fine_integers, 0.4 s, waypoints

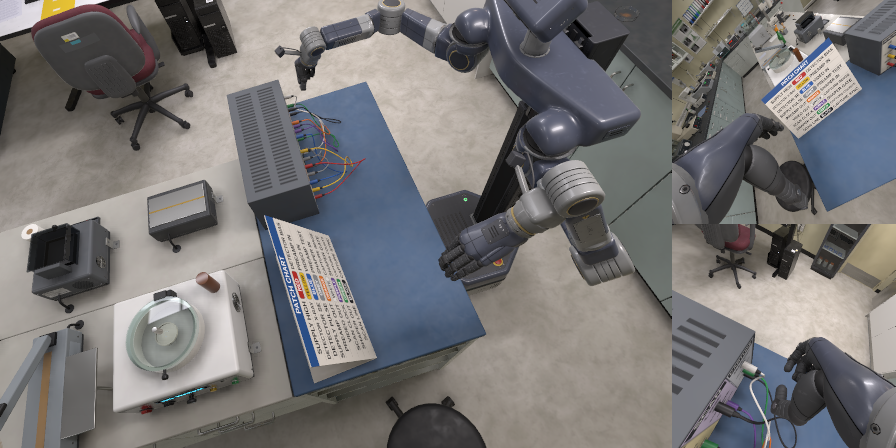R 595 -444 1022, 25 20 -95, 1 -98 -21, 11, tips 17 28 106, 17 65 108, 6 43 75, -10 40 66, -21 39 59. L 377 432 1260, 0 0 -100, -100 0 0, 96, tips 15 12 123, 21 -106 124, 4 -106 125, -13 -107 122, -28 -104 102. Base. Camera 635 669 1994, -1 -47 -88, -96 26 -12
59538,-44382,102200,-29088,213,-3789,1142,1733,2798,10638,1738,6539,10802,633,4340,7453,-989,4007,6595,-2149,3943,5946,37701,43174,126043,22198,-22203,-19,9600,1503,1203,12307,2109,-10569,12422,400,-10623,12529,-1252,-10690,12154,-2811,-10439,10221,0,0,0

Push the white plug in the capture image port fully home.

62700,-44764,101360,-29090,219,-3804,1137,1749,2774,10658,1728,6522,10799,627,4360,7498,-993,4001,6588,-2126,3946,5950,37659,43173,126057,22201,-22205,-20,9600,1503,1203,12307,2109,-10569,12422,400,-10623,12529,-1251,-10690,12154,-2811,-10439,10221,-7,4,-2
